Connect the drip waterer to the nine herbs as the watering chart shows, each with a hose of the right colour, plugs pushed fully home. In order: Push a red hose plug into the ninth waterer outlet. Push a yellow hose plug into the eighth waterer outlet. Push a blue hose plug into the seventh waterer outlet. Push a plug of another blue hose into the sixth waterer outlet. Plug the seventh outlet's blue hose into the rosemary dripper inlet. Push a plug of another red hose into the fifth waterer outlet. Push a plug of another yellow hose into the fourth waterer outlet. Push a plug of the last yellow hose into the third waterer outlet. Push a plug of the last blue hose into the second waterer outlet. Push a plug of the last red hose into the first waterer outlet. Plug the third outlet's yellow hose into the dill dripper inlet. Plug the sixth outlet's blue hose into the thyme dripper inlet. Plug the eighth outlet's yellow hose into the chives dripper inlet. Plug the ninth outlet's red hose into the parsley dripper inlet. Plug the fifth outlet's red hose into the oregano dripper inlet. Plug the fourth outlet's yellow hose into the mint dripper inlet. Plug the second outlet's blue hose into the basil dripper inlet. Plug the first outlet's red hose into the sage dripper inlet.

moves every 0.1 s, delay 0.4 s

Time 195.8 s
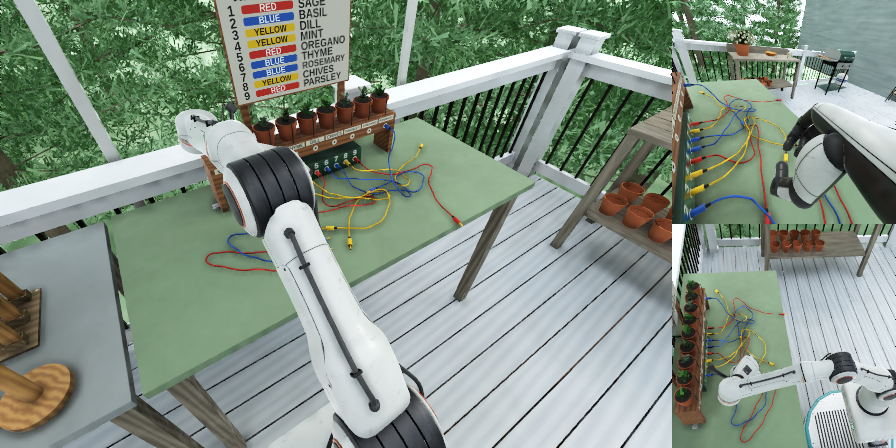C544 R470640437521589541596489474010t524544654i525589657m509561605r486557594l470556584e481566332 E467544

R508533459500528502500
R507540464500527502500
R506543468501527503500
R506547475501524503500
R505549483500519502500
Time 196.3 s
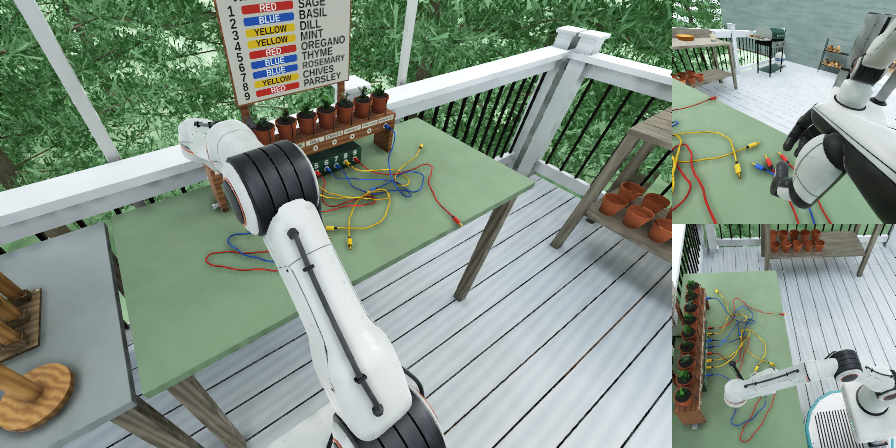C544 R475647407536589528567496426010t524544654i525589657m509561605r486557594l470556585e483562329 E467544

R503533491500511502500
R502511496
R501500498
R501499499499500501500
hold
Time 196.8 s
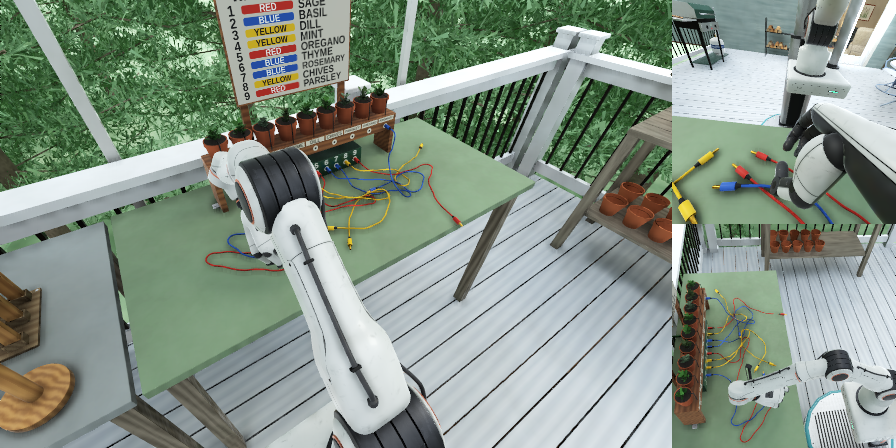C544 R478672393544589513531499405010t524544654i525589657m509561605r486557594l470556585e484568335 E467544

hold
hold
hold
R512504501500501500500
R523510503500502500500
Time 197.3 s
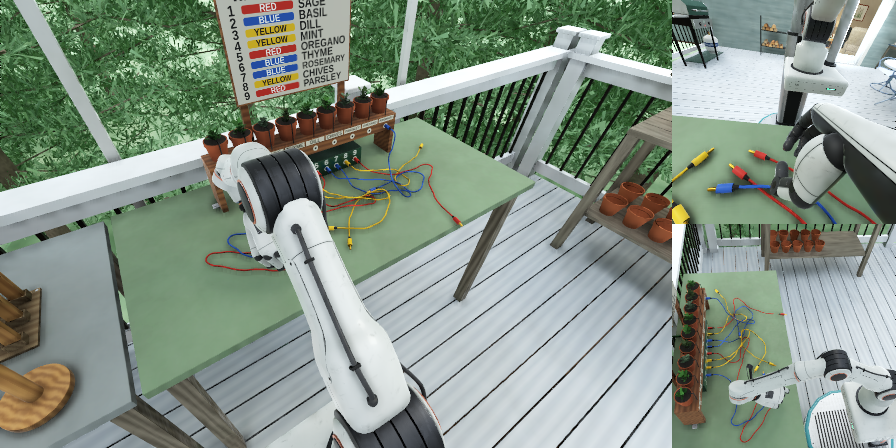C544 R478673392543590512530499404010t524544654i525589657m509561605r486557594l470556585e484569336 E467544

R528512504500502501500
R525511503501502501500
R516511502501501500500
R505512500
R500511499
R500507499
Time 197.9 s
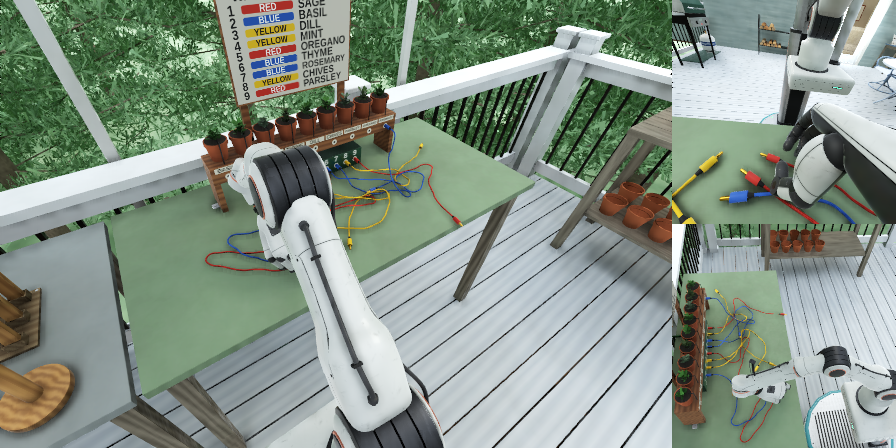C544 R486677394542590511528499404010t524544654i525589657m509561605r486557594l470556585e487569338 E467544

hold
hold
hold
Rt500503500i500497500
Rt500505500i500495500
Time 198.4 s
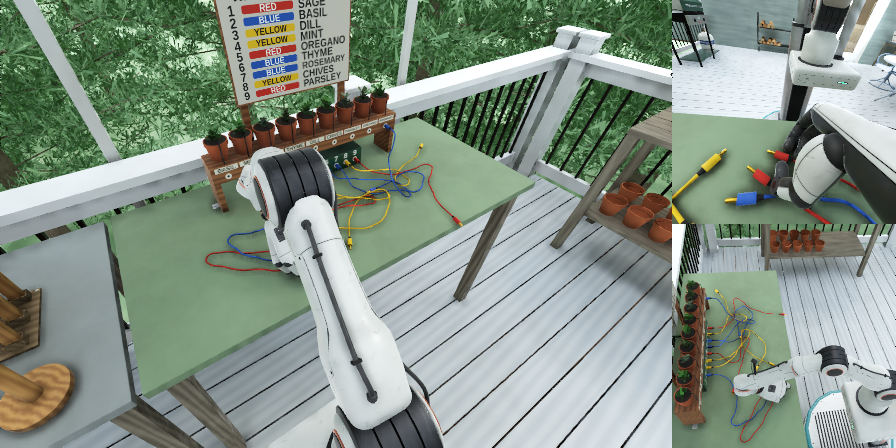C544 R490682394543590512527500404010t524544654i525589657m509561605r486557594l470556585e488570340 E467544

Ri501495500
Ri501495500
Rt500503500i501495500
Ri500495500
Rt499504500i500495500
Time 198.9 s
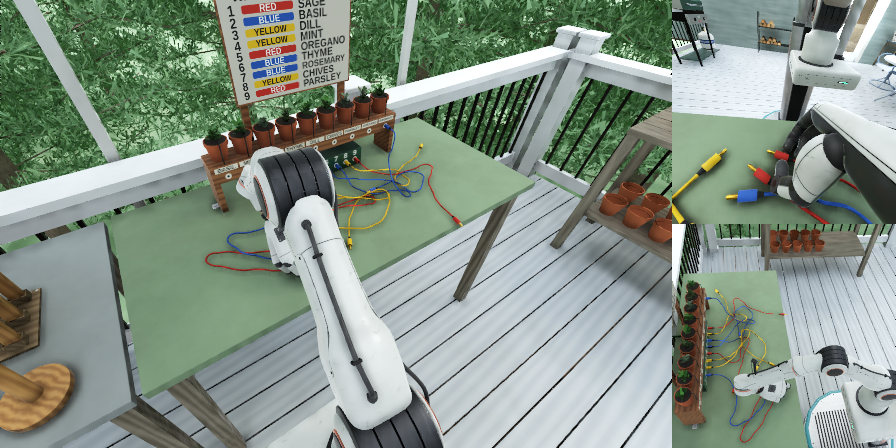C544 R490683394542590512527500404007t525546654i525587657m509561605r486557594l470556585e488570340 E467544

Rt499500500i500499500
Rt500502499i501497499m500500499r500500499l500500499
Rt500505498i501495498m500500496r500500496l500500496
Rt500505498m500500495l501500496
Ri500496498m500500495r500500496l501501496
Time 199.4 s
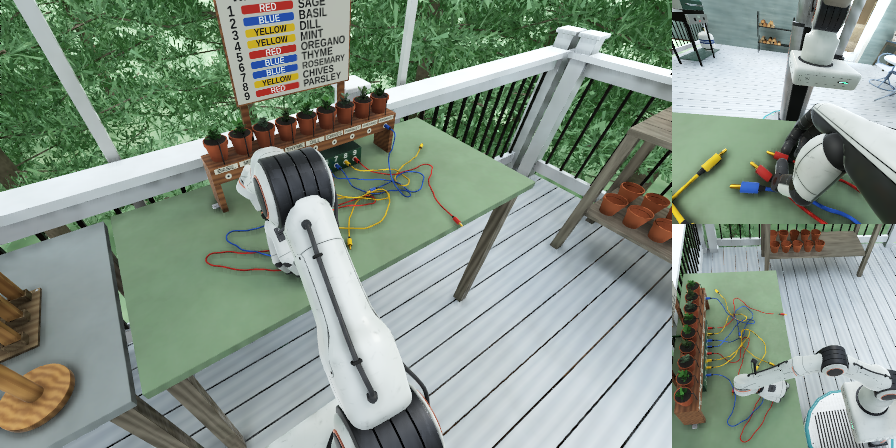C544 R490682394542590512527500404000t525549655i526580657m509561605r486557594l470556585e488570340 E467544

Rm500500495r500500496l501501496
Rm500500496r500500496
Rm500500496r500501496l500501497
Rm500500496r500501496l500501497
R501498499t501508497i502493496m500501497r500502498
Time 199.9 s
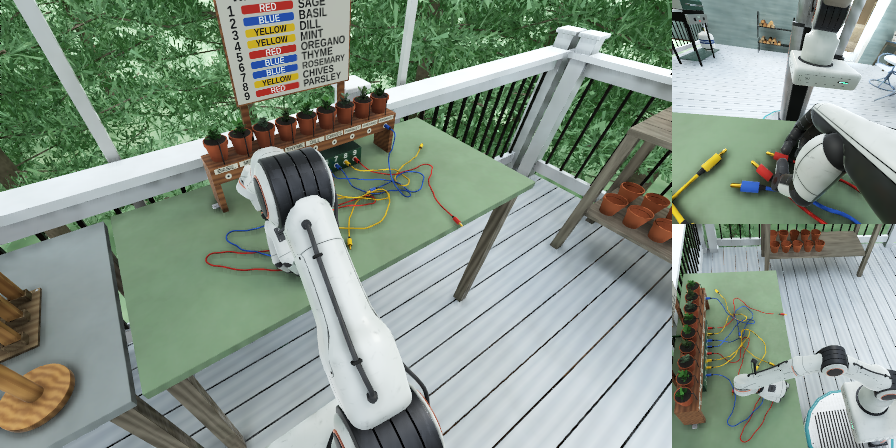C544 R490683394542590512527500404000t525549655i526579657m509562600r486557590l470556580e488570340 E467544

R501494499t501514494i502487493m500501499r499502499
R500489500t502519491i503483490m500501499r499502498l500501499
R500486500m500501498l500501498
R499478502500498500500m500501497r500501497
R498464505499493499500t502515493i498487493m500501497r500502497l500501498
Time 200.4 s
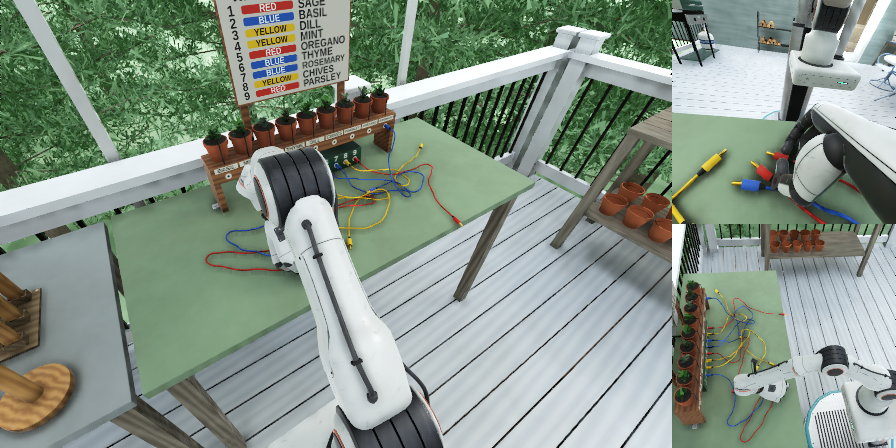C544 R490682394542590512527500404000t525550654i526578657m509562593r486558583l470558575e488570340 E467544

R495453511498486499500t502511494i496490494
R492450516498479498500t502513493i497489493
R491454519498475497500t503515492i500487492
R490455522498473497500t502516492i502485491
R488458526498472496500t503518491i503483490
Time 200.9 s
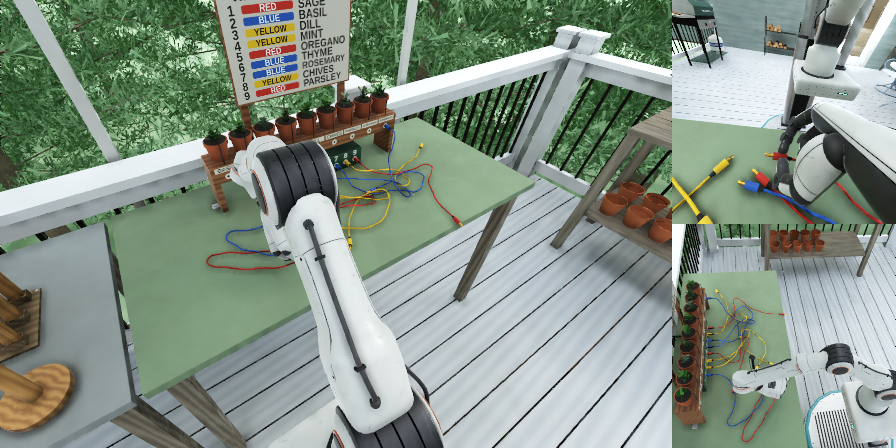C544 R489671396542590513532499405000t524551655i532577657m509564590r486560580l469559573e489566336 E467544

R485465532499472496500t502518491
R482476539499473496500
R480487544500473496500
R480497546500472496500
R480501546501472496500
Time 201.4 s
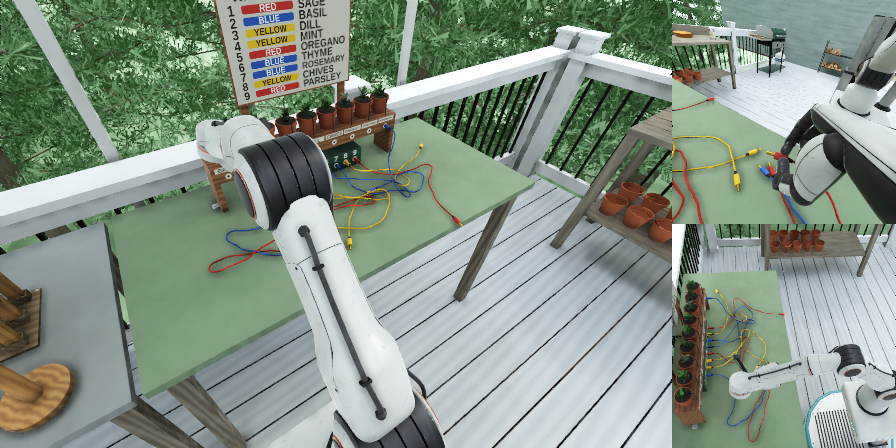C544 R482644410533590528575494434000t524551655i526578657m509564589r486561579l469560572e487558328 E467544

R479508545501472497500
R481520541502472498500
R485531535502471498500t501517492i504482489
R488538528502471498500
R490542523503472498500
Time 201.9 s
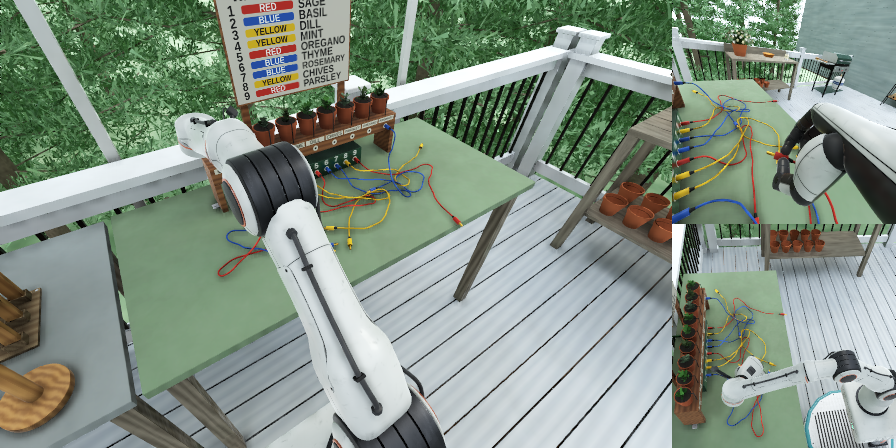C544 R470641435521589540597486479000t524551655i526578657m509564589r486561579l469560572e482563329 E467544

R490545522503472498500
R488544523502474499500
R486543526501478500500
R487532521502485500500
R493516510
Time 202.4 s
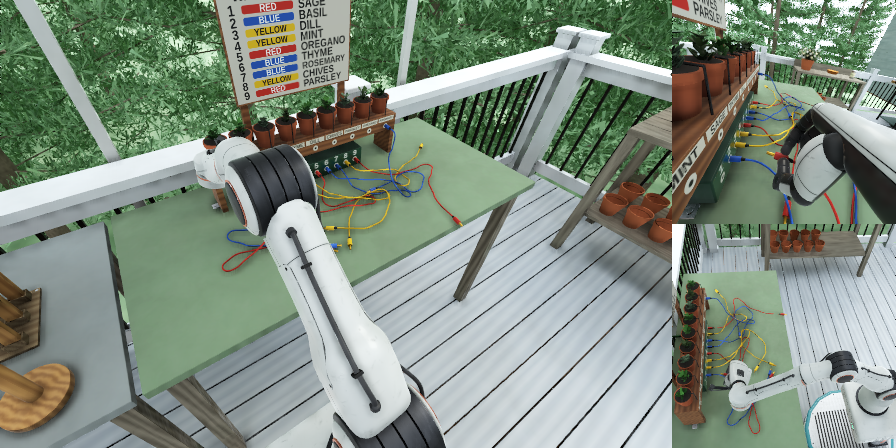C544 R463658451505588547595481525000t523551655i526578657m509564589r486561579l469560572e482565331 E467544

R499502501501498501500t500517492
Rt500516492i504483489
Rt499511495i503487492m500500499
R500500500t499507497i502491495r500501499l500500499
hold
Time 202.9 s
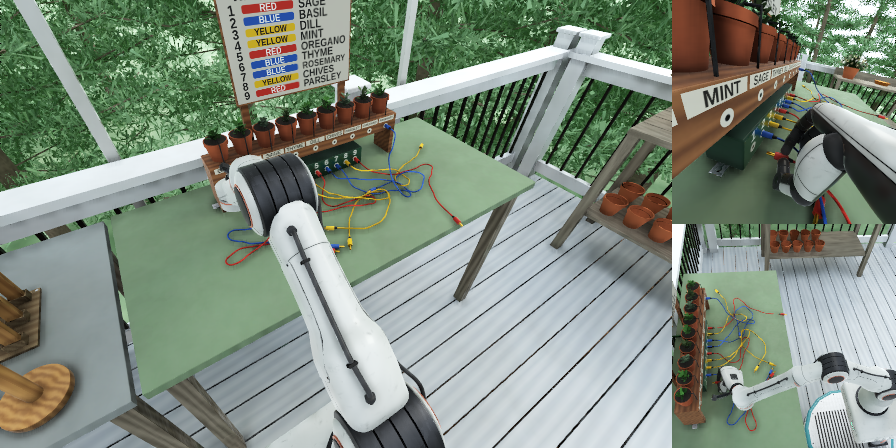C544 R455677462492588548582479554000t523551655i526578657m509564589r486561579l469560572e482571337 E467544

Rl501500500
R499499504499502499500m500500501
R495500512497506498500
R493500514497506498500t501509496i502490494r499500500
R494500510
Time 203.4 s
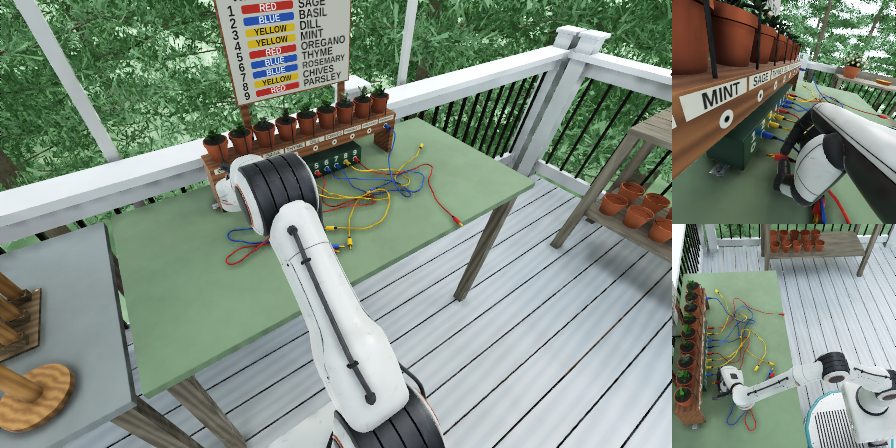C544 R455677462491587548582479554000t522551655i527578657m509564588r486562579l468560571e482571337 E467544

R496499507t501511495i502488493
R497499505t501512494i502487492
R497499504t500511495i502488493
R497497503t501508497i502491495m500500499
R498497502
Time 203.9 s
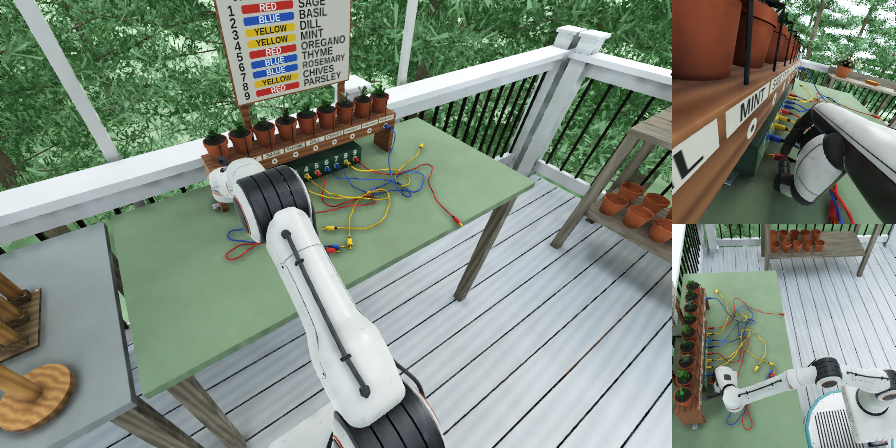C544 R453677468496589545585479549000t522551655i527578657m509564589r485562579l469560571e479579341 E467544

R498498502
R498499502t500508497m500500501
R497498502t500509496i501489494
R497498503t501511495i502487492
R497499503t502513494i503486491
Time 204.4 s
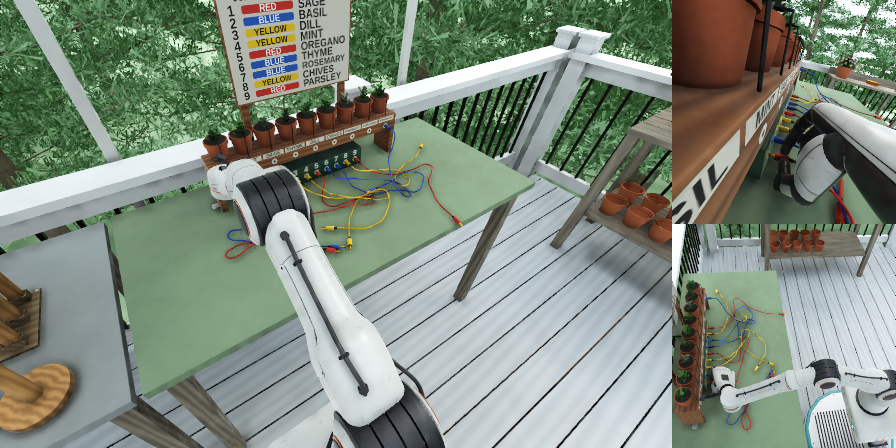C544 R451676470496589545585479549000t522551655i527578657m509564588r485562579l469560572e478582342 E467544

Rt503514494i503484490
Rt503516493i502483489
R499498500
Ri496485490
Ri499483489
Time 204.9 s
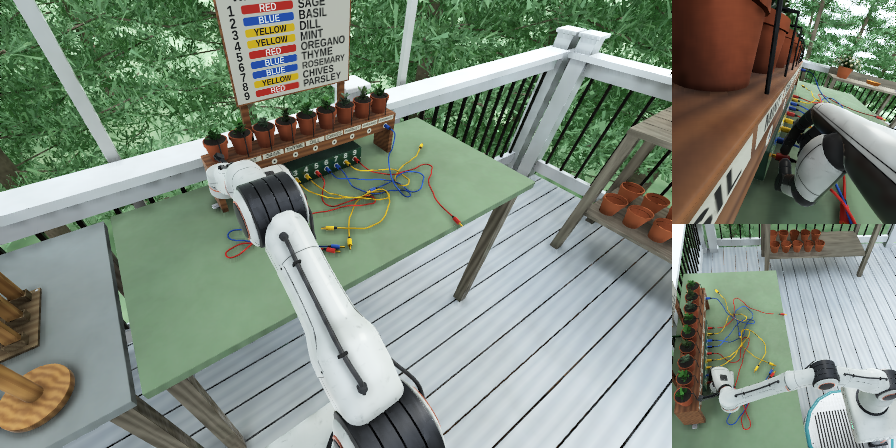C544 R450676471496589545585479549000t520551654i529578657m509564589r485562579l469560572e478583343 E467544

Rt506516493i502482488
R501499499t504512495i502484490
Rt501506498i500493496
R502499500t499500500i501500500l500500501
R502499501t500499500i501501500l500500501
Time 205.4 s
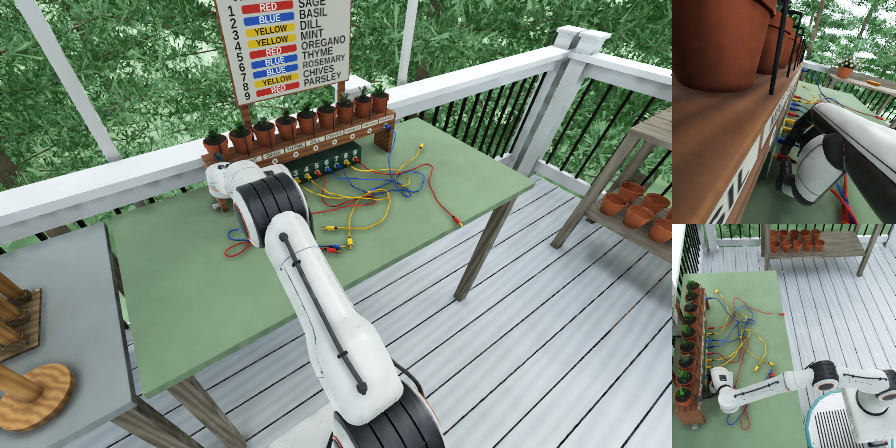C544 R450676471496589545585479549000t519552654i528578658m509564589r485562579l469560572e477584343 E467544

Rt500498500i500502500l501500500
R503500498500499501500t500498500i499503500l501500500
R505500494501498501500t500496500i499504500
R506499491502497501500t503495500i499506500m500498507r501497504l501497504
R506500490501497501500t505496499i499505499m500499508r500498504l502495506
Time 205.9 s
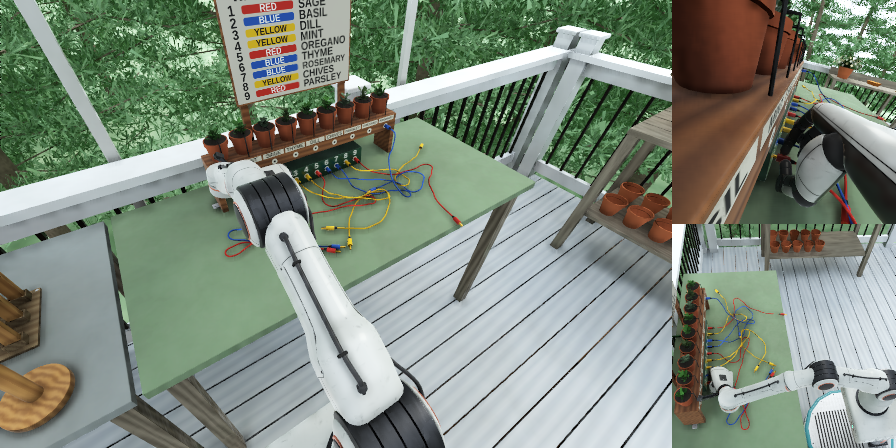C544 R450676471496589545585479549000t518550655i527579658m509564589r485562579l468560572e478584343 E467544

R506500491501497501500t504500500m500500508r500497509l501498505
R506500491501497501500t502503500i500500499m499500508r500499505l500499503
R504500493501498501500m499499507l500500502
Rm500499505r500500503l501500502
Rt501500500m500500503l501500502
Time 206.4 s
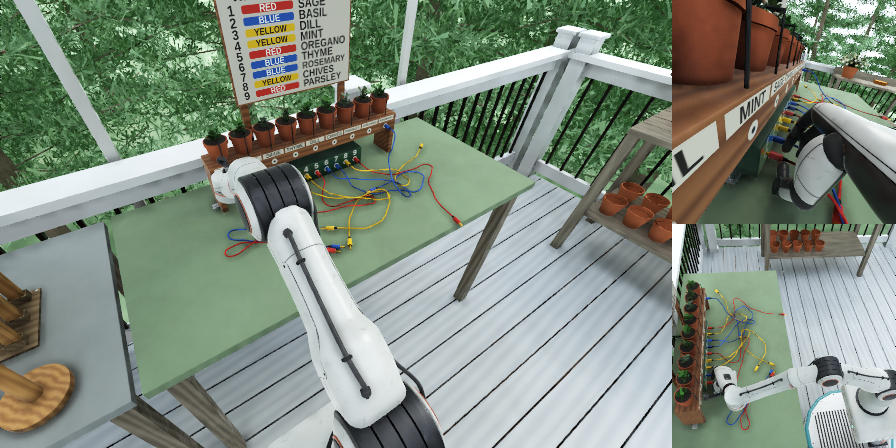C544 R452677468493588547583479552009t523544654i525586657m509563596r486559583l469556576e480578341 E467544

Rt501500500r500500503l501500502
Rr500500503l500500502
R501499498t500503500i500497500r500499503l501500504
Rt500504500i500495500
Rt500504500i500495500
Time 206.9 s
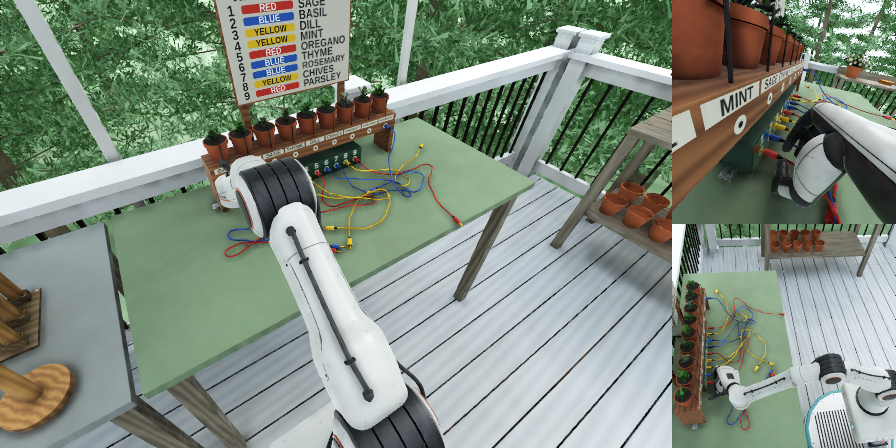C544 R453677466491587548581479554005t524547654i525586656m509562605r486558591l470556581e481574339 E467544

Rt500503500i501495500
Rt500503500i501495500
Rt500503500i501495500
Rt500503500i500495500
Rt500504500i500495500
R500499500t500504500i500495499
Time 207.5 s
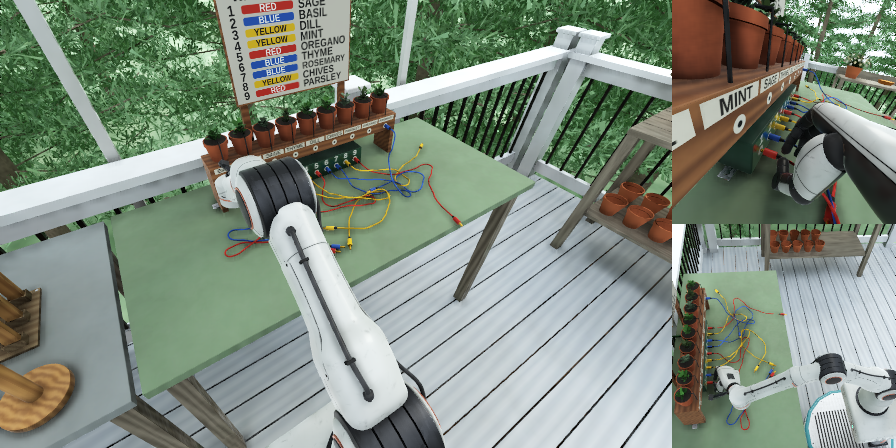C544 R453677466491587548582479554000t525552654i526581657m509562605r486557594l470556585e481574339 E467544

R499499502t500500499i500499499
R498499504t501504498i501494497m500500499r500500499l500500499
R496498505m500500497r500501497l500500497
R494496505t501506498i501494497m500500496r500500496l500500496
R491495506i501493497m500500495r500500496l501501496
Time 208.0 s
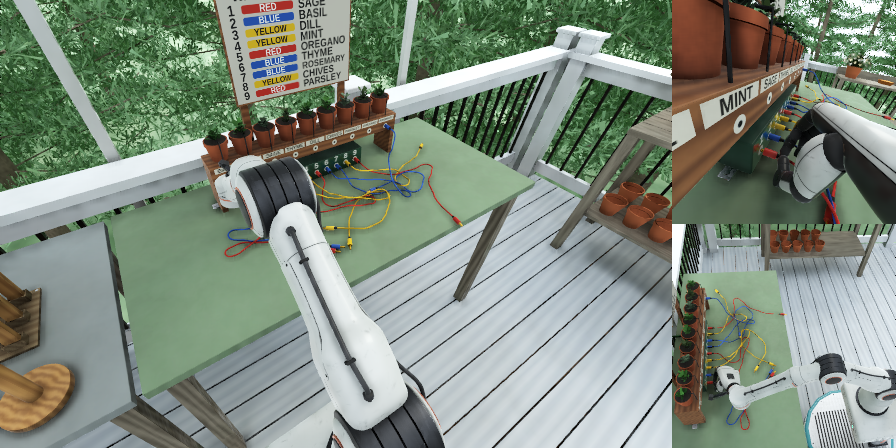C544 R453677466491587548582479554000t524555655i526576658m509562605r486557594l470556585e481574339 E467544

R490495509t501507497m500500496r500501496l501501497
R489495510i502492496m500500496r500501497l500501497
R489496511t502508496m500500496r500501497
R493499508t502509496i502491495m500501496r499501497l500501498
R493500508
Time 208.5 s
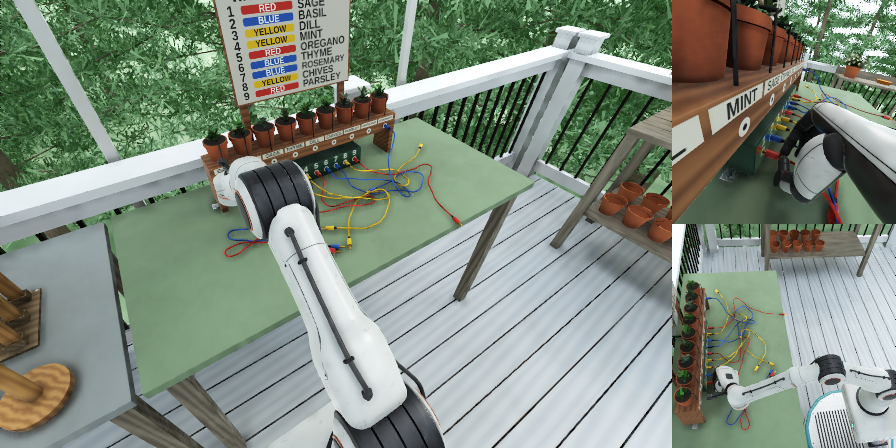C544 R452677467491588547582480553000t524555655i526575657m509562601r486557590l470556581e480576340 E467544

Rt502510496i502489495m500501498r500501497l501501498
hold
Rt502511495i502488494m500500498r500501497l500500498
hold
R493500506m500500498r499501499l500500499
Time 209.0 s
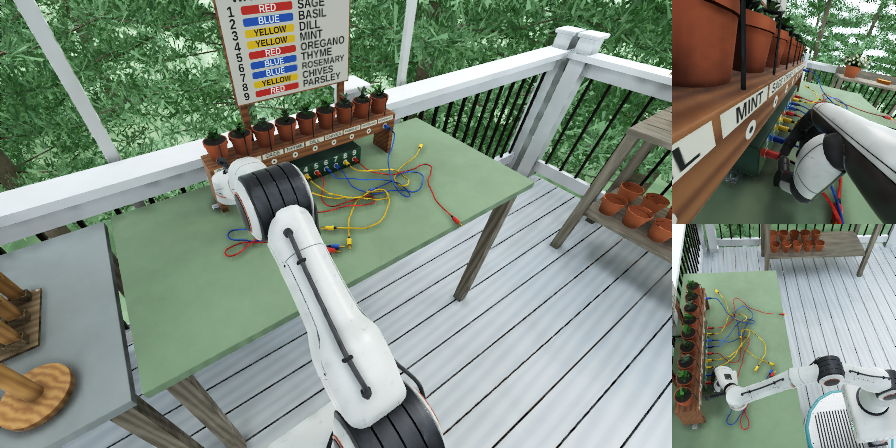C544 R451676469491587548582480553000t524555655i526576657m509563594r486559585l469558577e479577341 E467544

R497500502t502505496i501495496m500499502r500500502l501499502
R501499499t501496500i499506499m500499508r500499505l502497504
R502499498t501490500i499512500m499499512r500498510l500499506
R502494498499497500500t500489501i498513501r500498509l500499504
R504478493499488501500i499507501m500499504r500499506l500500502
R507462489498480502500m500500502r500500503l501500502
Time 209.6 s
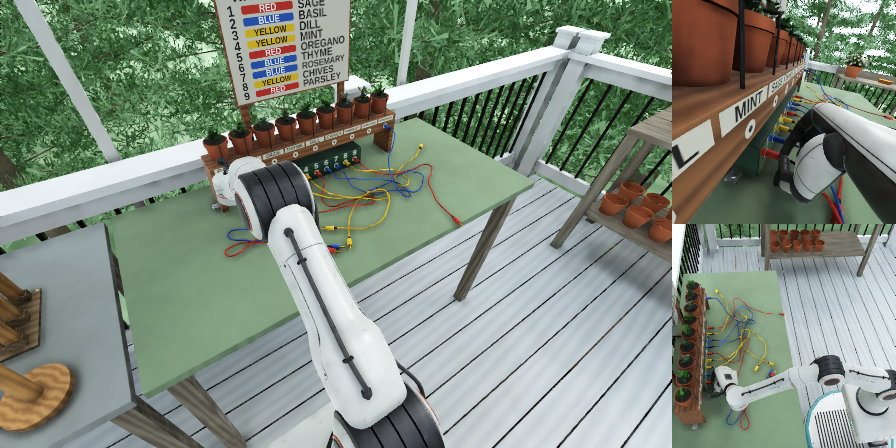C544 R451676468490587548582480554000t524555654i526576656m509562593r486559583l469557575e480576340 E467544

R510451489497475502500l501500502
R510450493497475502500l501500503
R507457498497479502500
R504470502498485502500l500500502
R502478504498489501500
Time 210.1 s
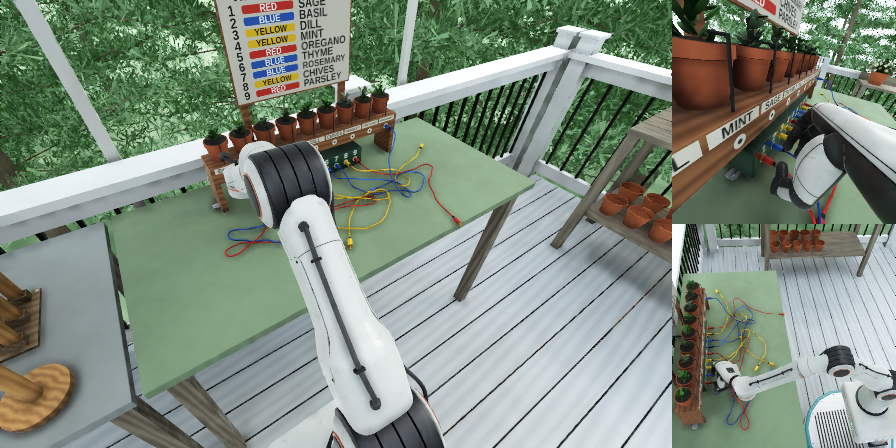C544 R453665465480588543569482570010t524544655i525589657m509561605r486557594l469556582e487565335 E467544

R503477504499490501500
R503476503499490501500
R506483498499491501500
R509491493499492501500
R511496490499492501500
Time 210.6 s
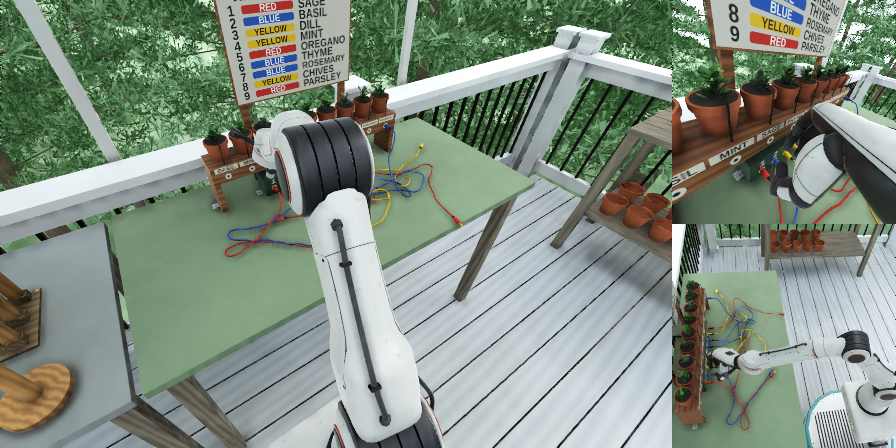C544 R454648465466589530544486589010t524544655i525589657m509561605r486557594l469556585e500553327 E467544

R511497489499493500500
R511497489499493500500
R510496489499493501500
R511497489499493501500
R511497488499493500500
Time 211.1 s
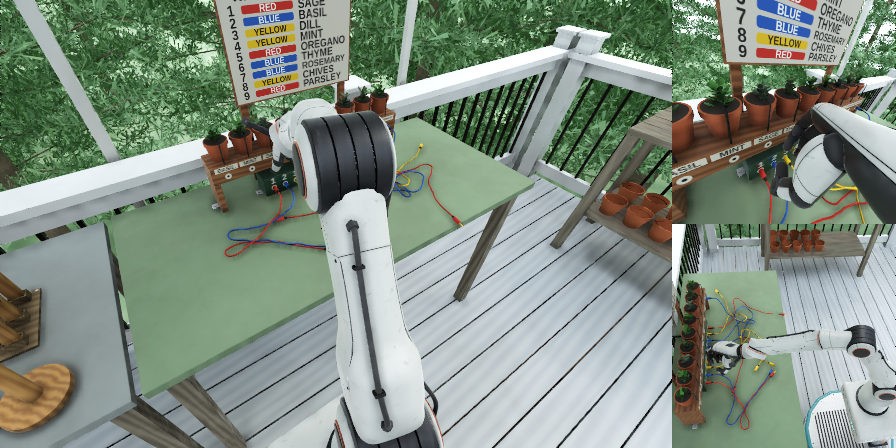C544 R458642462461589523529489595010t524544655i525589657m509561605r486557594l469556585e505549324 E467544

R512498488499492500500
R512498487498491500500
R512499486498491500500
R512499485499491501500
R512500485499491501500
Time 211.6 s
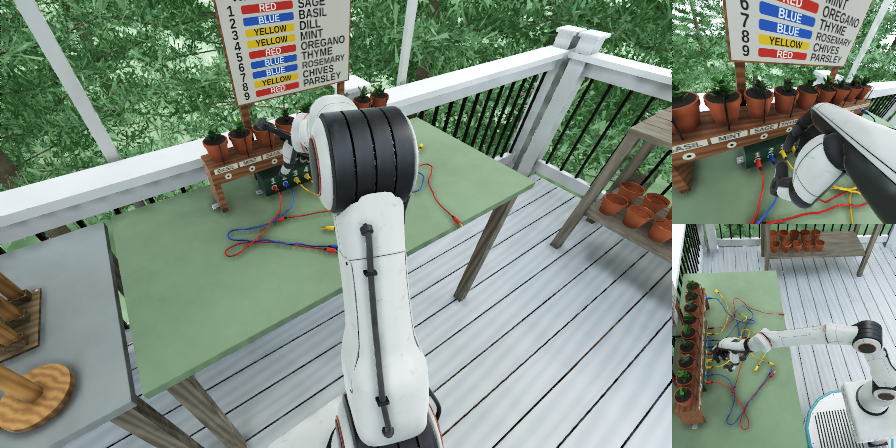C544 R463640457458589516516490598010t524544655i525589657m509561605r486557594l469556585e510546321 E467544

R514499484498490500500
R521500475497485499500
R528500465497479500500
R532498460496475500500
R532499457496474499500
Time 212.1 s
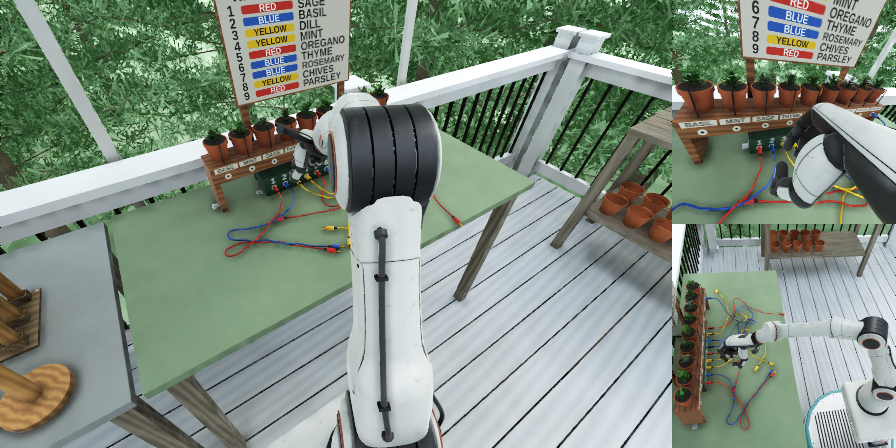C544 R469640450456589508501491600010t524544655i525589657m509561605r486557594l469556585e515544318 E467544

R532500456496474499500
R531500458495475498500
R521500473495483499500
R509500489
hold
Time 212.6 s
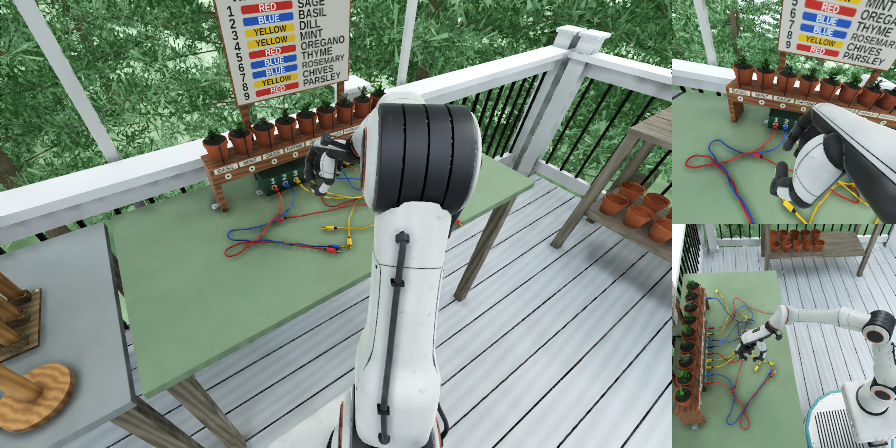C544 R484640430458590488464495593010t524544655i525589657m509561605r486557594l469556585e522542314 E467544

hold
hold
hold
R500500498
hold
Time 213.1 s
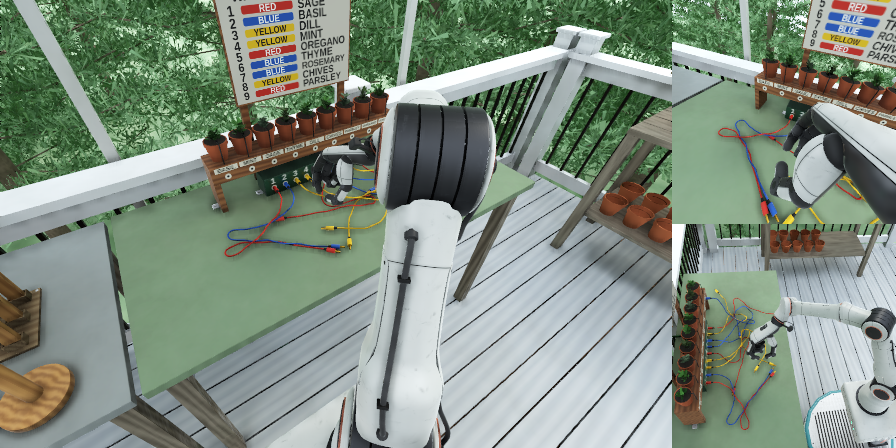C544 R493640418463590475442500582010t524544655i525589657m509561605r486557594l469556585e526543315 E467544

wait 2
B501498500
B503492500
B506482500
R501500500 B510472500
B513463500
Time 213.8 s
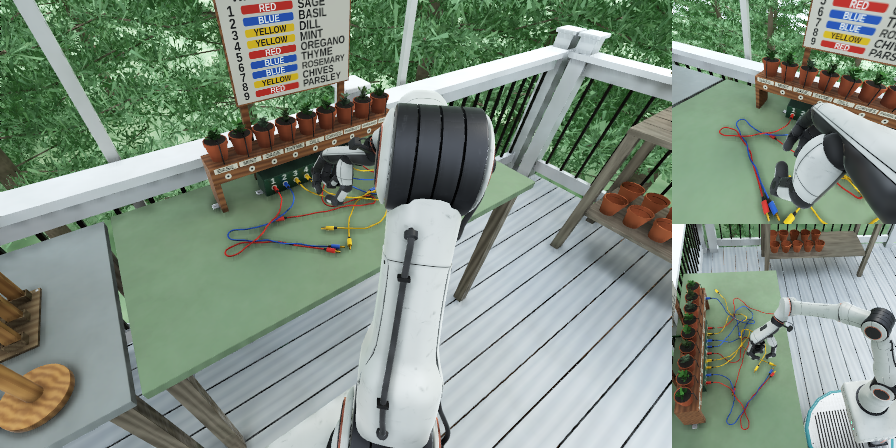C544 R493640418464590474442500582010t524544655i525589657m509561605r486557594l469556585e526543316 E467544

R501500500500499500500 B516455501
B518448501
R501500500500500500500 B519444500
B520441500
B522437500
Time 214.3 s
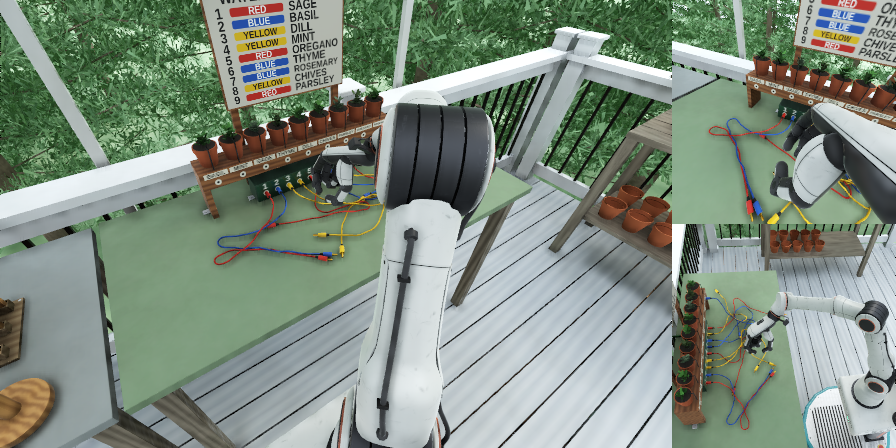C544 R493640418464590474442500582010t524544655i525589657m509561605r486557594l469556585e528543318 E467544

B522438500
R500499500 B521441500
B520442501
B518448501
B517453500
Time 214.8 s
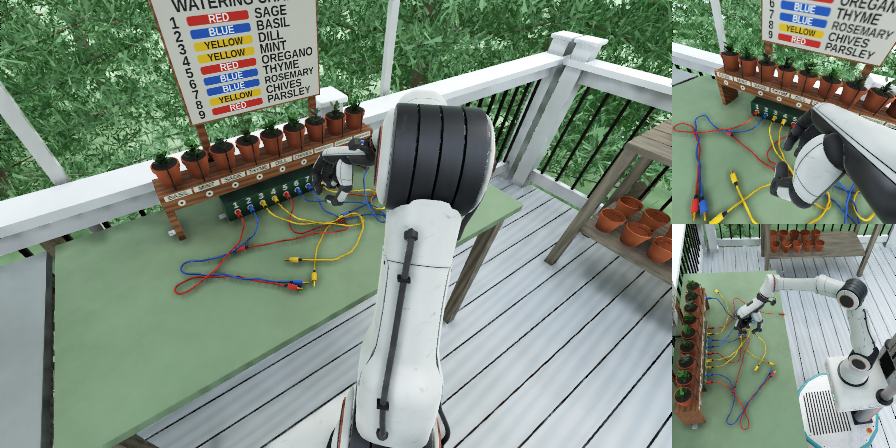C544 R493640418464590474442500581010t524544655i525589657m509561605r486557594l469556585e526543316 E467544

B514461500
B510470500
B507479500
B504489500
hold
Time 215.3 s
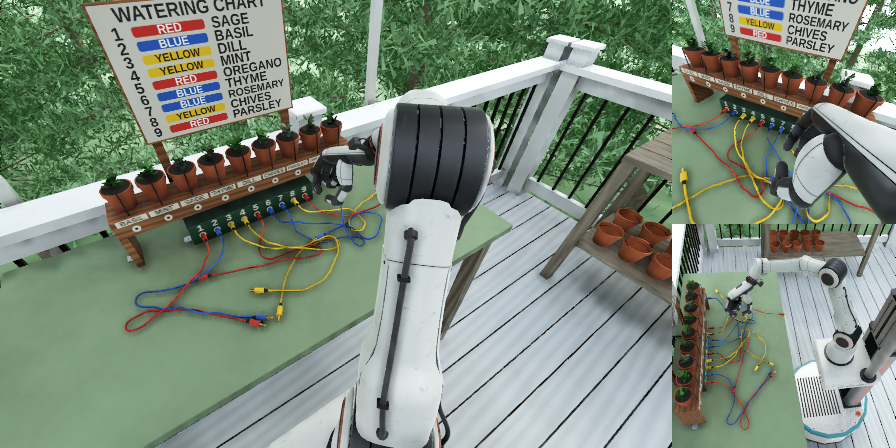C544 R493640418464590474442500581010t524544655i525589657m509561605r486557594l469556585e527543318 E467544

hold
hold
hold
R500520499
R500542499
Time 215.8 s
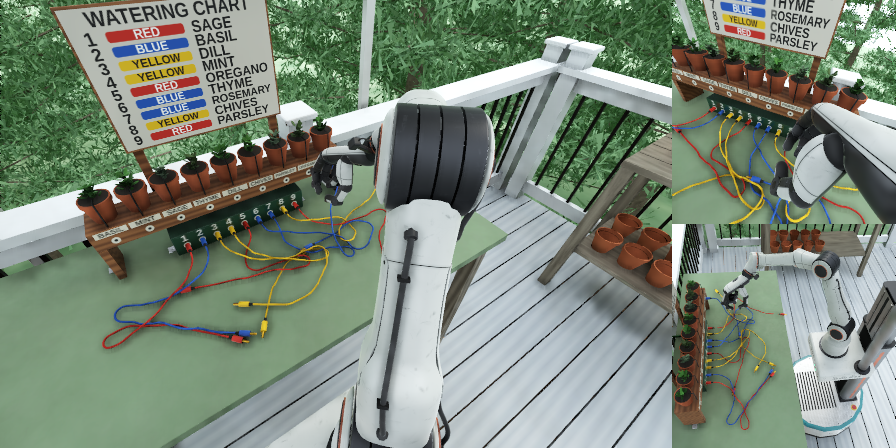C544 R493640418464590474442500581010t524544655i525589657m509561605r486557594l469556585e526543315 E467544

R500551499
R500549499
R500548498
R500545498
R501529498
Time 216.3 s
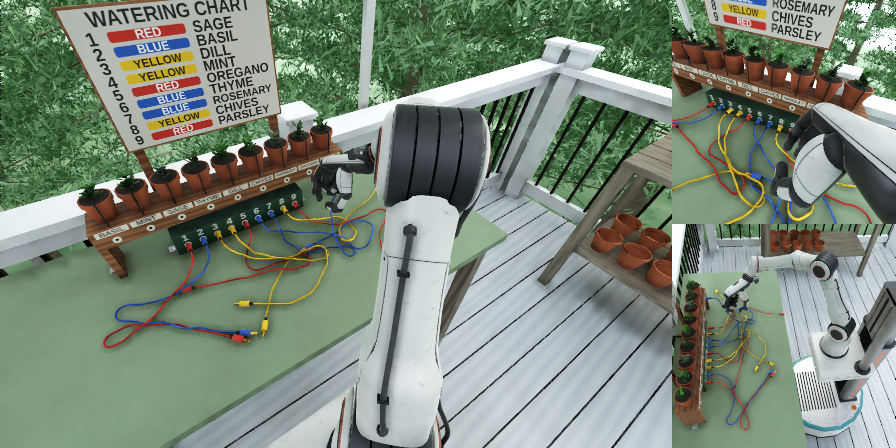C544 R493649418464590474442500581010t524544655i525589657m509561605r486557594l469556585e526545320 E467544

hold
R500498499501501499500
hold
hold
hold
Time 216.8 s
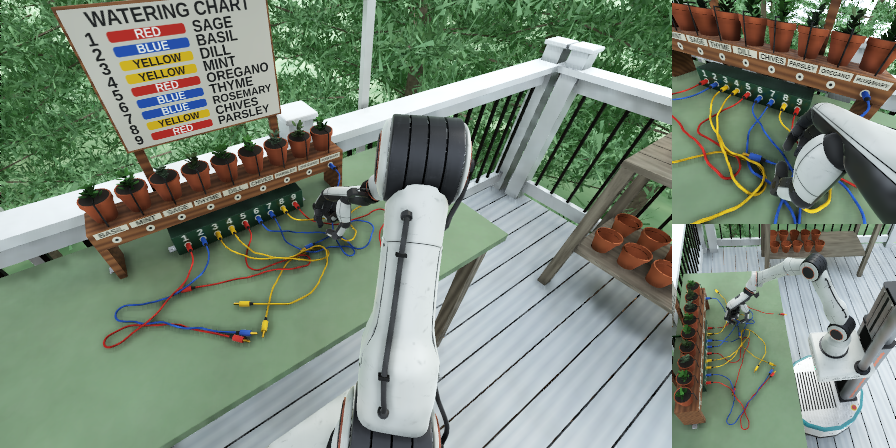C544 R493673417464589473442501581010t524544655i525589657m509561605r486557594l469556585e528553330 E467544

hold
hold
R500499500
hold
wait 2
R488502493500498500500i500499499
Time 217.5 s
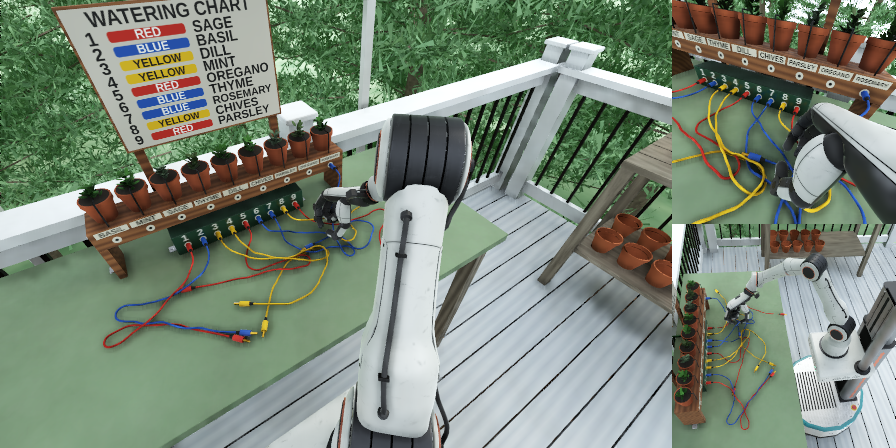C544 R493673418465590474442501582010t524544655i525589657m509561605r486557594l469556585e528552330 E467544

R475506487500495500500t501504499i501496498m500500499r500500498l501500499
R469508485500494500500t500502500i500497500m500500501r500500499l501500500
R472508487500495500500t500502499i500498499m500501500
R483508492t501506498i501495498m500501497r500500497l500500497
R495508496t500499500i500499500m500500501r500500501l500499500
R500506498500500501500t500502499i500496499m500500499r500500499l500500499
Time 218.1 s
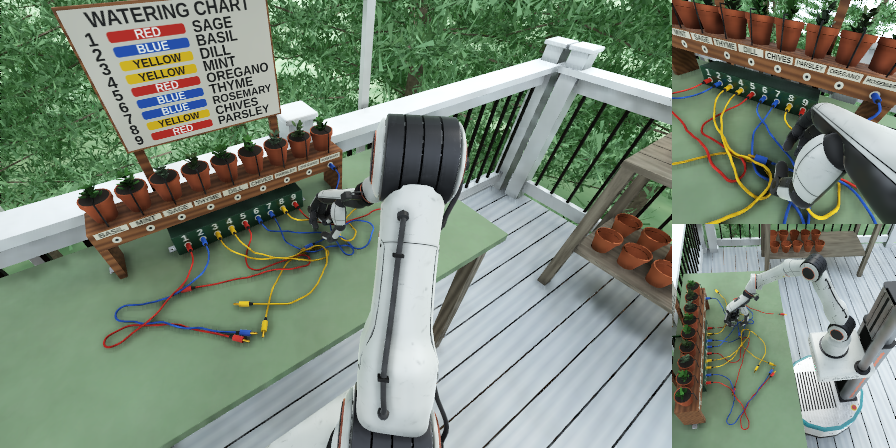C544 R488674415465590473439501580009t524545654i525588656m509561605r486557594l470556584e526552330 E467544

R501503499t499498502i499502502m500500502r500500502l500500502
R500503500
R499504500i500502501m500500502l501500502
R499505501
R499507501t499498501
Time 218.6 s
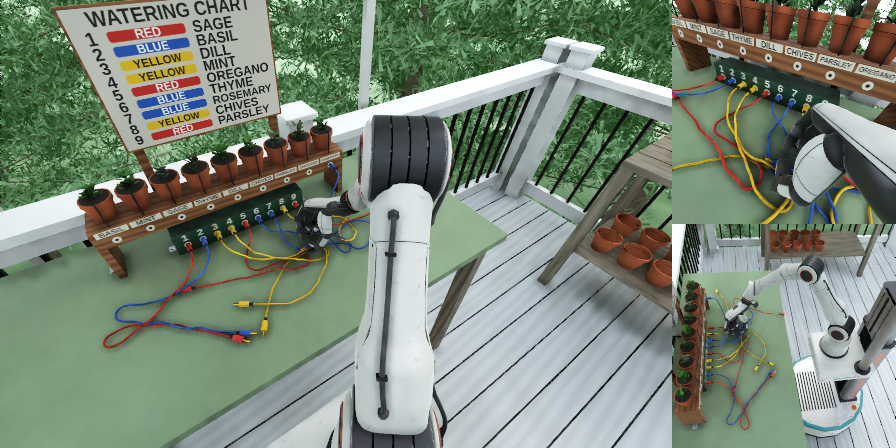C544 R480679412467590471436501577004t525548653i526585656m509561604r486557593l470555583e523553331 E467544

R499509500500504500500
R499509499500508500500t497496503
R499509498500506500500t496495504
Rt495494505
Rt494493506
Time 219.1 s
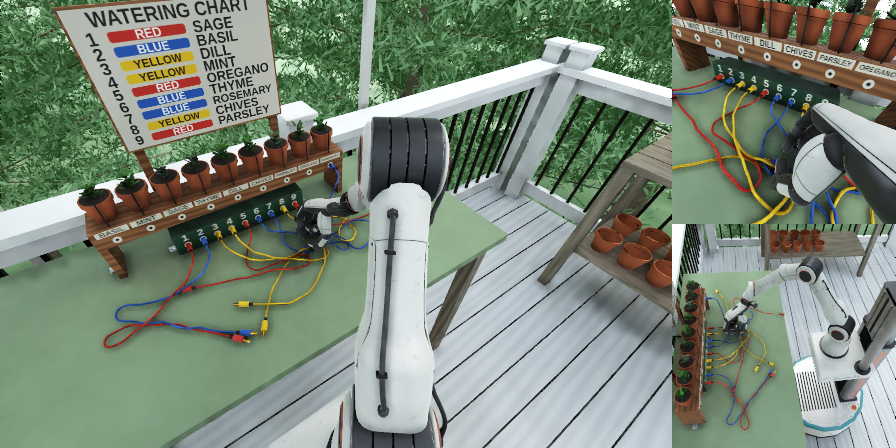C544 R480680413466590471436500577003t527550653i525586657m509562605r486557594l470556585e523554333 E467544

hold
Rt493492507
R500509497501500498500t493491507
R500509497503500496500t492490507
R500510497503500496500l500500499
R500511497t492490507
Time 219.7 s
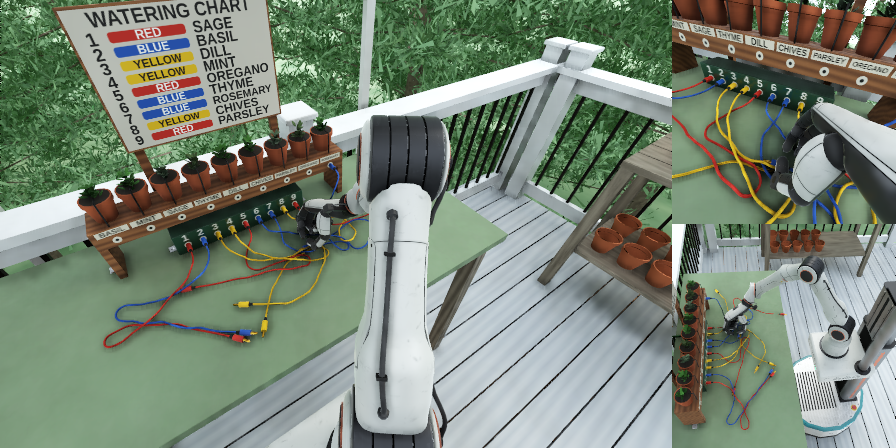C544 R479680414464590474442501582002t527551652i525586657m509562605r486557594l470556585e522553331 E467544

R500512497500499500500t491489507
hold
R501512497t491488508
hold
Rt490484508i499503500
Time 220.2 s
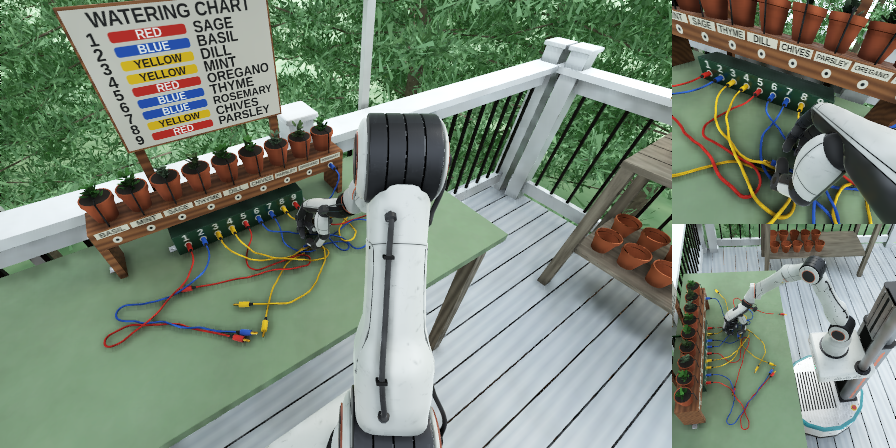C544 R479680414468592477443501582003t526550653i525586657m509562605r486557594l470556585e521551330 E467544

Rt490483507
Rt490482507
Rt490483507
Rt490485507
R502508496t490485507
